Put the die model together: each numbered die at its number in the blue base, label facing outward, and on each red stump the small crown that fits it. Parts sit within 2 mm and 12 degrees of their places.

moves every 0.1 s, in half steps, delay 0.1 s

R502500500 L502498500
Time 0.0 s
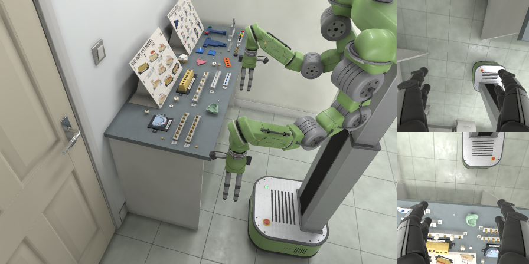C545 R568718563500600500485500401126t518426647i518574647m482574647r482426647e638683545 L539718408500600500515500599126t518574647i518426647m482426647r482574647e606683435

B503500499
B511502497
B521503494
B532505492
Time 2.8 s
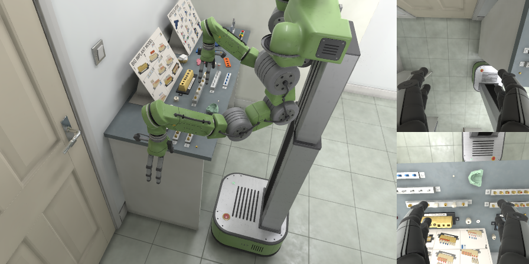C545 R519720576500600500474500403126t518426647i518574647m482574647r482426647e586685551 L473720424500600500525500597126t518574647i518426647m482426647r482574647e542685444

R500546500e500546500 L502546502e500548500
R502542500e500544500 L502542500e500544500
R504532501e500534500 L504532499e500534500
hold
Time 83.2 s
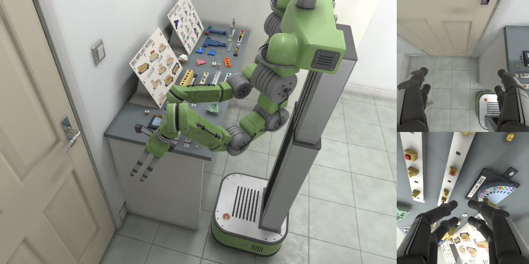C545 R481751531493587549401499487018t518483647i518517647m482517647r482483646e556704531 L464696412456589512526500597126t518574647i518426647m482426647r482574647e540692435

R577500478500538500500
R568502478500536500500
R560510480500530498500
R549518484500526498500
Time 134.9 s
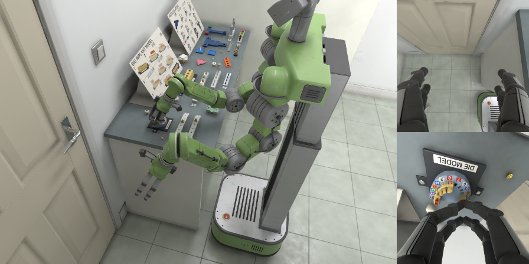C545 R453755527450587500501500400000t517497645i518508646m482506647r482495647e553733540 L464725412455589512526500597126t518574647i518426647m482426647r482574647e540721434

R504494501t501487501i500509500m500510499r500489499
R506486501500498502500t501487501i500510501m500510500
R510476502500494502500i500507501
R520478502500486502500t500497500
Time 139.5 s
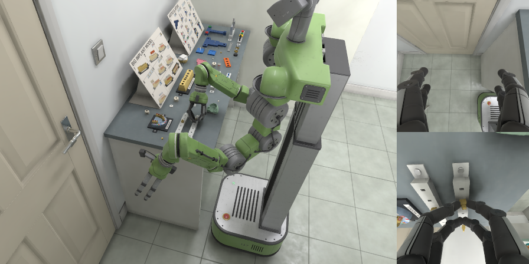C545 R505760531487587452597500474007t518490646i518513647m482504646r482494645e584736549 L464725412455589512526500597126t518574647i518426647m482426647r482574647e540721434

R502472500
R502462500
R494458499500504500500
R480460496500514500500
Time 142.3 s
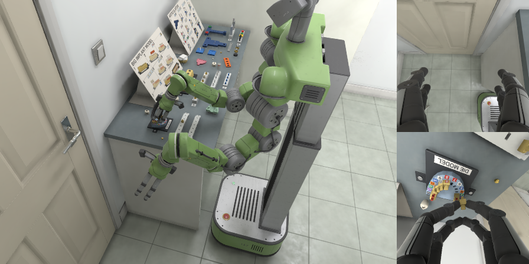C545 R456751523451587493514500401007t518489646i518512647m482504646r482494645e554733540 L464725412455589512526500597126t518574647i518426647m482426647r482574647e540721434

hold
hold
R500504508494502499500
R501510515488502499500
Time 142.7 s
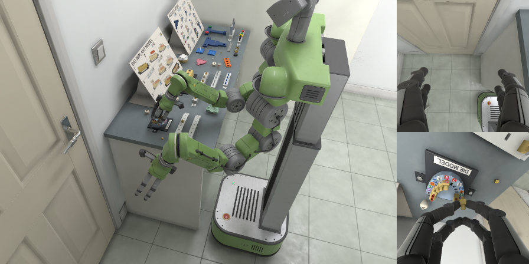C545 R456751523451587493514500401007t518489646i518512647m482504646r482494645e554733540 L464725412455589512526500597126t518574647i518426647m482426647r482574647e540721434

R500512516490502500500
R500514516
R497512512
R498510508
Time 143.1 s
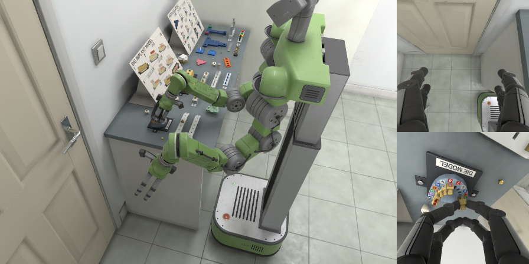C545 R455754526451586489512494401007t518489646i518512647m482504646r482494645e554735542 L464725412455589512526500597126t518574647i518426647m482426647r482574647e540721434

R499506504500500500500
R501506504
R502508502
R502510502
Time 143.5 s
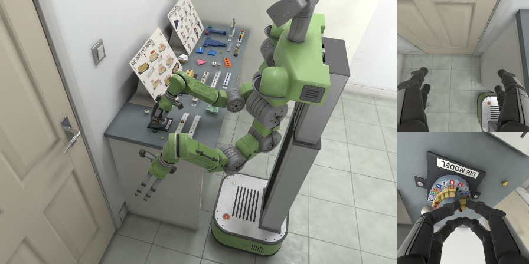C545 R455756527451586489513494401007t518489646i518512647m482504646r482494645e555735543 L464725412455589512526500597126t518574647i518426647m482426647r482574647e540721434

R502514500
R502514500
R502512500
hold
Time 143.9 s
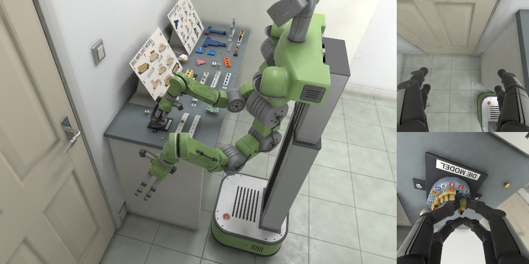C545 R455758527451586489513494401006t518490646i518512646m482504646r482494645e555736543 L464725412455589512526500597126t518574647i518426647m482426647r482574647e540721434

Rt501513494i499480491
hold
hold
R504500501t500507498i499489496m500491496r500509496
R504492501t499500500i500499500m500499500r500501500
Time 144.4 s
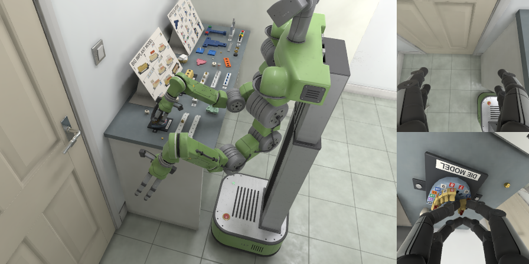C545 R455758527451586489513494401006t518490646i518512646m482504646r482494645e555736543 L464725412455589512526500597126t518574647i518426647m482426647r482574647e540721434

R504484501504500501500t500499500i500501500m500501500r500499500
R502476498506500501500t500499500i500502500m500501500r500499500
R502480498t500498499i500502499m500502499r500498499
R502492498502500500500t500496500i500503500m500507500r500494500
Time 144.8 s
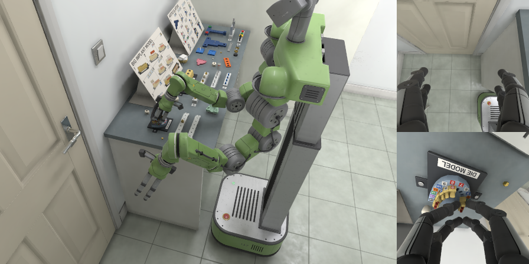C545 R455755527451587491513497401009t518488646i518514647m482506646r482492646e554735542 L464725412456589512526500597126t518574647i518426647m482426647r482574647e540721434

Rt500497500i500502500m500508500r500494500
R502498502i500501500m500507501r500494501
Rt500502501i500497500m500497501r500501501
R502492500502498500500t500504501i500495500m500496501r500503501
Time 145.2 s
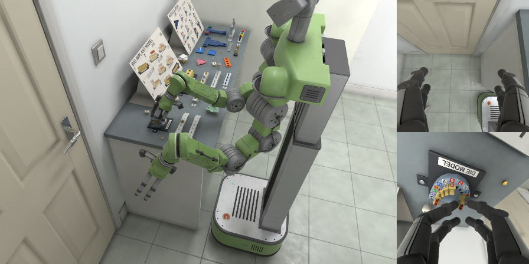C545 R455755527451587492513498401015t518485646i518516647m482513646r482486646e554735542 L464725412456589512526500597126t518574647i518426647m482426647r482574647e540721434

R504486499506498501500t500504500m500495500r500504500
R504486499t500506500i500495500m500494500r500505500
Rt500506500i500495500m500494500r500505500
Ri500495500r500505500
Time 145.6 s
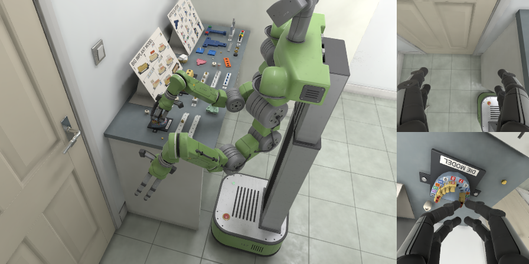C545 R455753526450587493513500401006t518489647i518511647m482509647r482490647e554734541 L464725412455589512526500597126t518574647i518426647m482426647r482574647e540721434

R502502502t500504500i500495500m500497499r500505500
R502506502t500504498i500494497m500493496r500507497
R502510500t500512494i500483491m500482490r500518491
R502514500t500507497i500491496m500488495r500510495
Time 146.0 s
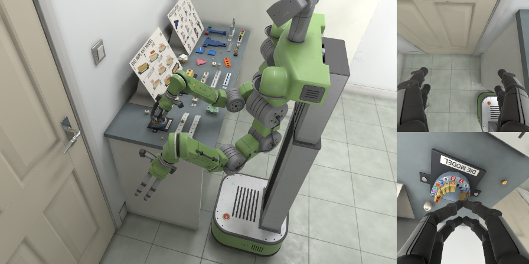C545 R455753527450587493513500401000t518494647i518507647m482505647r482493647e554734541 L464725412455589512526500597126t518574647i518426647m482426647r482574647e540721434

R502516500
R503516503
R503518503t501505498
hold
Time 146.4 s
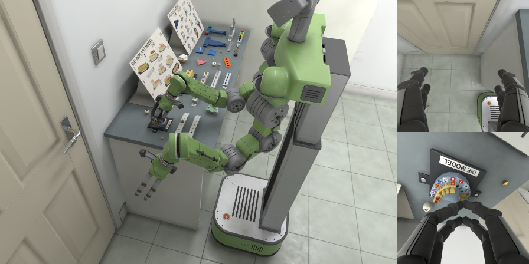C545 R455754526450586493514500401000t517496646i518506646m482505647r482493647e554734541 L464725412455589512526500597126t518574647i518426647m482426647r482574647e540721434

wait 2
R504512501t501504498i500494497m500491496r500508496
R504508501t501497499i500500499m500500498r500501498
R502504500t501490500i500508500m500509499r500493499
R504498501t501488501i500511501m500512500r500491500
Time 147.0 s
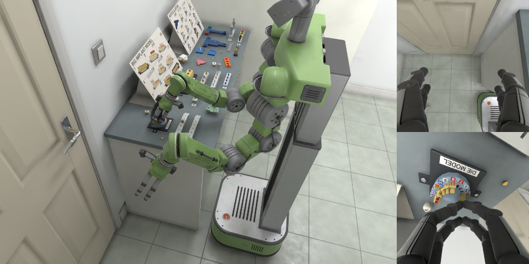C545 R455754526450587493514500401000t518495646i518506646m482505647r482492647e554734541 L464725412455589512526500597126t518574647i518426647m482426647r482574647e540721434

R506490499500498500500t501489502i500512502
R509478496500494502500t500495501i500507501
R516480491500488502500t500499500i500502500
R523486487500482500500r500499500
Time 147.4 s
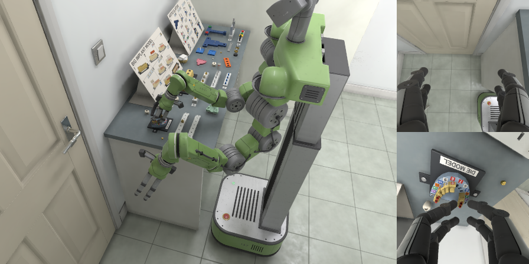C545 R455752526451587493515500401019t519482647i518517647m482516647r482484646e554734541 L464725412456589512526500597126t518574647i518426647m482426647r482574647e540721434

R529494482500476500500i500499500
R533496479500472500500
R540500474498468500500
R543498471498466500500
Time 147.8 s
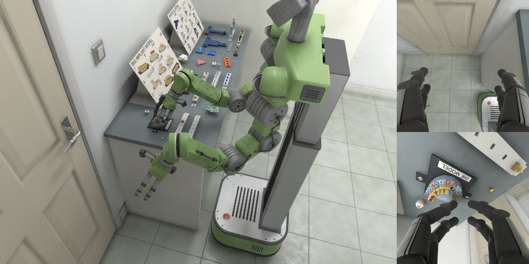C545 R461751522452587485531501405018t519483647i518517647m482517647r482483647e557735542 L464725412456589512526500597126t518574647i518426647m482426647r482574647e540721434

R546500469500462500500
R546498469500462500500
R548500469500462500500
R545498471500462500500
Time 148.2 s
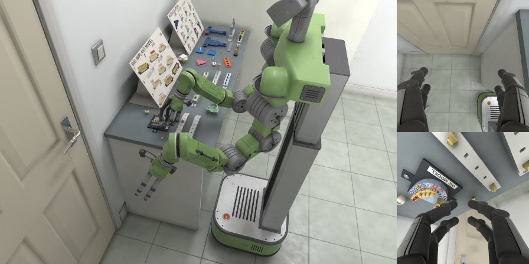C545 R470751515457586473554500416018t519483647i518517647m482517647r482483647e562736543 L464725412456589512526500597126t518574647i518426647m482426647r482574647e540721434

R546498469500462500500
R548500469498462498500
R548500469498462498500
R545500471500462500500
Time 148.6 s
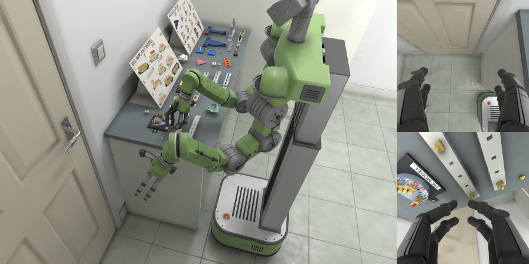C545 R479751508466586463574501433018t519483647i518517647m482517647r482483647e566737543 L464725412456589512526500597126t518574647i518426647m482426647r482574647e540721434

R545500471500464500500
R545498471500464500500
R542500474500466500500
R538502478500470500500
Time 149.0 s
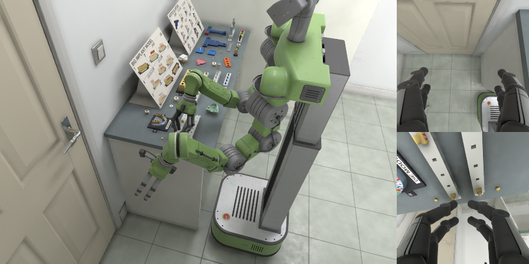C545 R489751502477587456589501455018t519483647i518517647m482517647r482483647e568736543 L464725412456589512526500597126t518574647i518426647m482426647r482574647e540721434

R533512481498474498500
R526522483498478498500
R516532491
R507534497500496500500
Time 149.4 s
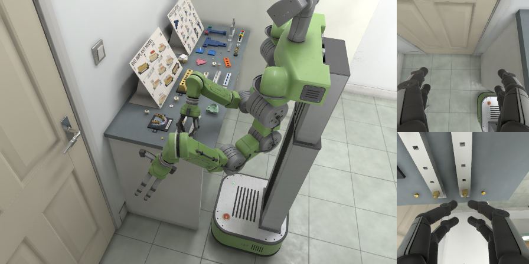C545 R495753497486587452596500473018t519483647i518517647m482517647r482483647e570736542 L464725412455589512526500597126t518574647i518426647m482426647r482574647e540721434

R504530501
R502520502
R502510502
hold
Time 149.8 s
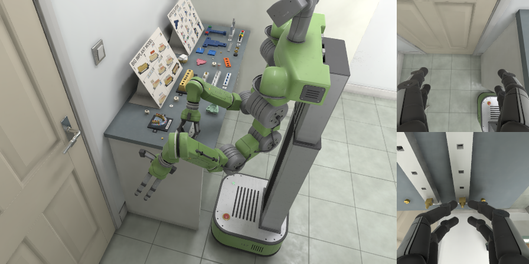C545 R496759497488587452597500474018t519483647i518517647m482517647r482483647e572738543 L464725412455589512526500597126t518574647i518426647m482426647r482574647e540721434

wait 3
Rt500505500i500495500m500494500r500505500
hold
Rt500505500i500495500m500494500r500505500
Rt500505500i500499500m500494500r500505500
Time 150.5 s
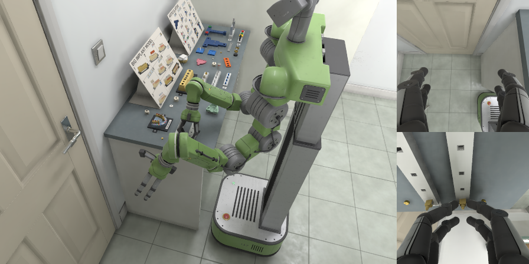C545 R496760497487587452597500474012t519486647i518514647m482513647r482486647e572739543 L464725412455589512526500597126t518574647i518426647m482426647r482574647e540721434

Rt500501500m500494500r500505500
Rm500494500r500505500
Rt500499499r500505500
Rt500505498i500494498m500495498r500504498
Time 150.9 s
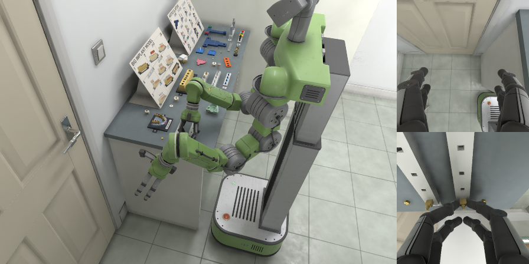C545 R496760497487587452597500474011t519488647i518515647m482507647r482492647e572738543 L464725412456589512526500597126t518574647i518426647m482426647r482574647e540721434

Rt500510497i500487495m500489494r500510495
hold
R502496500t500508497i500486494m500489494r500510495
R502488500r500510495
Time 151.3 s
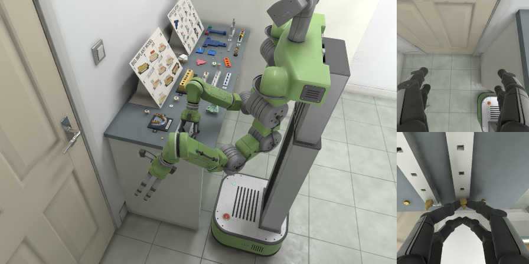C545 R496760497487587452597500474008t518490647i518514647m482505646r482493646e572738543 L464725412455589512526500597126t518574647i518426647m482426647r482574647e540721434

R502474500t500508496i500486494m500489494r500511495
R502462502t500509496m500488494
R497458505500504500500
R485458513500512500500i500485494r500512494
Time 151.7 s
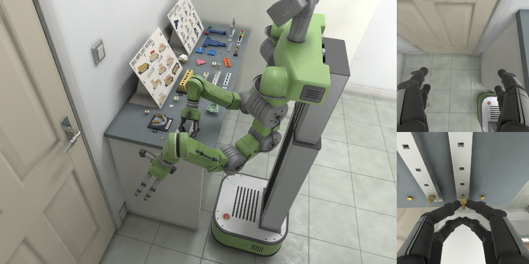C545 R496755497487587452597500474007t518490647i518513647m482505646r482493646e571737543 L464725412455589512526500597126t518574647i518426647m482426647r482574647e540721434

R473468521500522500500
R465482527500530500500
R461494530500534500500t500510496m500487494
R456498533500536502500m500487493
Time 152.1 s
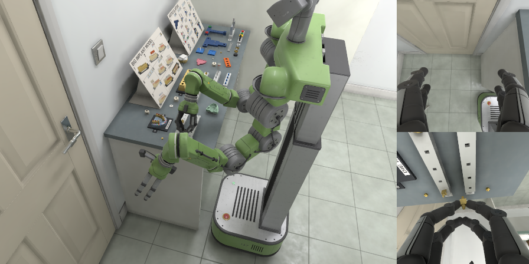C545 R491749501481587454592500461007t518490647i518513647m482505646r482494646e567735542 L464725412456589512526500597126t518574647i518426647m482426647r482574647e540721434

R453498535500538502500
R453498535500538500500i500484493m500486493r500513494
R453500535500538500500t500511495i500483493
R453498535502538502500m500485493r500514493
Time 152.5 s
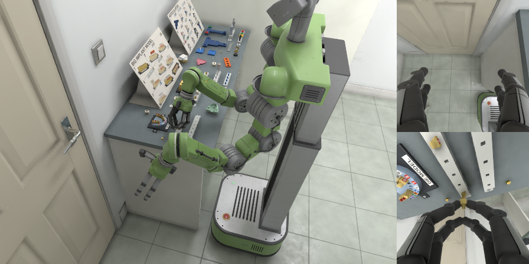C545 R481749508470587460579500439007t518490647i518513647m482504646r482494646e564736543 L464725412455589512526500597126t518574647i518426647m482426647r482574647e540721434

R455498535502538502500
R455498535500538500500t500512495i500482492m500485492r500515493
R458498534500536500500m500484492
R461498530500532502500t500512494m500484491r500516492
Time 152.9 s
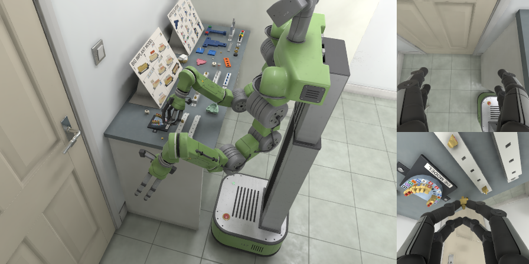C545 R470749515460587470560500420007t518490647i518513647m482504646r482494646e560735543 L464725412455589512526500597126t518574647i518426647m482426647r482574647e540721434

R465500527500530502500i500481492
R470500524500526500500i500481491m500483491
R477500520502522500500t500513494i500480491r500517492
R482504517502516500500r500517491
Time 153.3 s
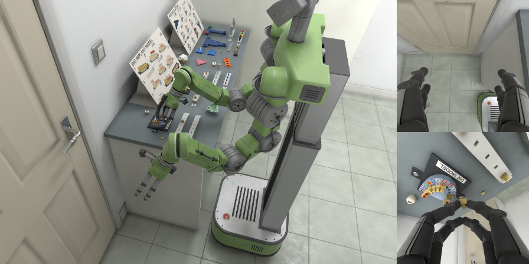C545 R462749521455587479541499409007t518490646i518513647m482504646r482494646e556734543 L464725412455589512526500597126t518574647i518426647m482426647r482574647e540721434

R487506512500512502500m500482490
R492508508500508502500
R497508505
R499504504500502500500
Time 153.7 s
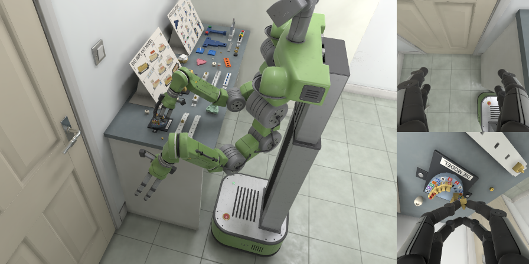C545 R459751523453587484532500405007t518490646i518513647m482504646r482494646e555734542 L464725412455589512526500597126t518574647i518426647m482426647r482574647e540721434

R502500502500502500500
hold
hold
hold
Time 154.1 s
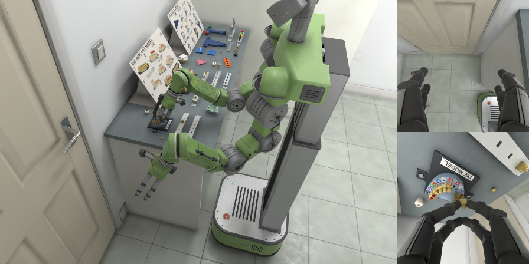C545 R458751523452587484531500405007t518490646i518513647m482504646r482494646e555735542 L464725412456589512526500597126t518574647i518426647m482426647r482574647e540721434

R500504508492500498500
R499508516485500495500
R498512518487500495500
R497512516
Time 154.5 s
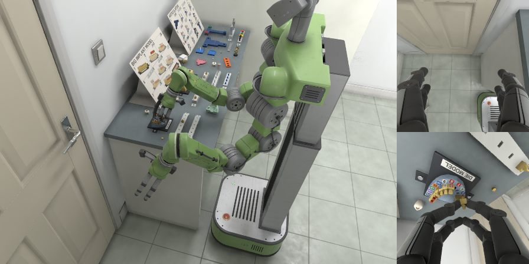C545 R458753526455587478531493405007t518490646i518513647m482504646r482494646e554735545 L464725412455589512526500597126t518574647i518426647m482426647r482574647e540721434

R498512510
R497508505
R499506504
R499506504
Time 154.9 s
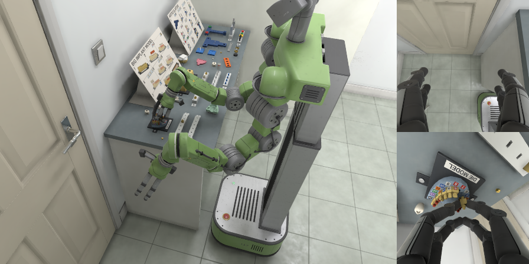C545 R457755527455586478531492405007t518490646i518513647m482504646r482494646e554735545 L464725412455589512526500597126t518574647i518426647m482426647r482574647e540721434

R502508502
R502512502
R504512501
R504514501
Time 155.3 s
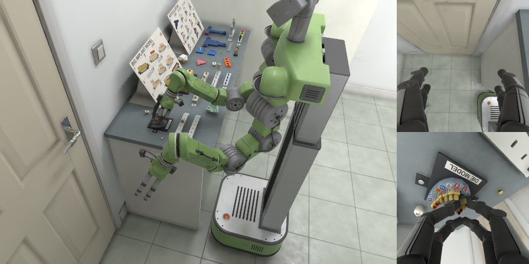C545 R457757527455586478531492405007t518490646i518513647m482504646r482494646e555736545 L464725412455589512526500597126t518574647i518426647m482426647r482574647e540721434

R502512500i500479490r500518491
R502510500
hold
hold
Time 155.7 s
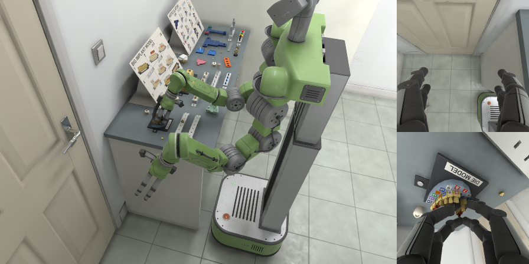C545 R457758527455586478531493405007t518490646i518513646m482504646r482494646e555736545 L464725412455589512526500597126t518574647i518426647m482426647r482574647e540721434

R504498501t500507497i500489496m500491496r500509496
R504492501502500500500t501500500i500499500m500499500r500501500
R504484499505500503500t500499500i500501500m500501500r500499500
R505478497507500504500t500499500i500501500m500501500r500498500
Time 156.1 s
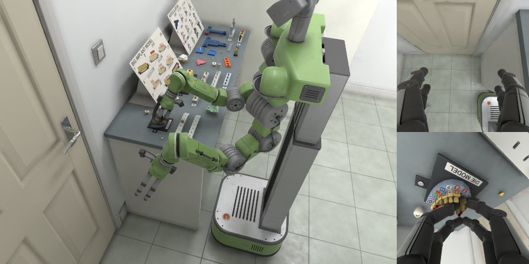C545 R457757527455587479531493405009t519489647i518514647m482505647r482493646e555736545 L464725412456589512526500597126t518574647i518426647m482426647r482574647e540721434

R505480497t500498499i500502499m500502499r500498499
Rt500496500i500504500m500505500r500495500
Rm500509500r500494500
Ri500501500
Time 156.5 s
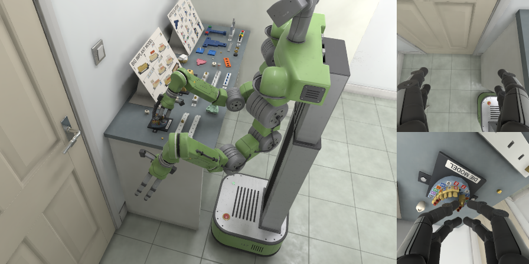C545 R457754526453587482531497405014t519486646i518516646m482509646r482489646e555735544 L464725412455589512526500597126t518574647i518426647m482426647r482574647e540721434

Rt500503500i500497500m500497500r500502500
R502494500503500503500t500505500i500495500m500496500r500503501
R502488498507500504500t500505500
R502488498t500505500i500495500m500495500r500504500
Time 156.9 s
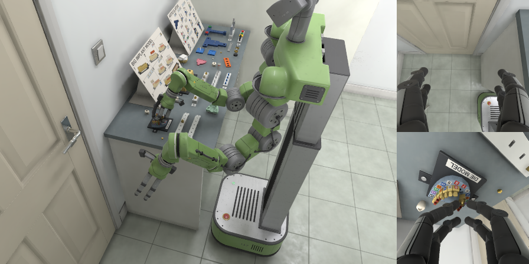C545 R457754526453586483531498405009t519489647i518514646m482510646r482488647e555735544 L464725412456589512526500597126t518574647i518426647m482426647r482574647e540721434

R502492500t500505500i500495500r500505500
R502498502t500505500i500495500m500495500r500505500
R502502502t500504500i500495500r500505500
R502506500i500495500
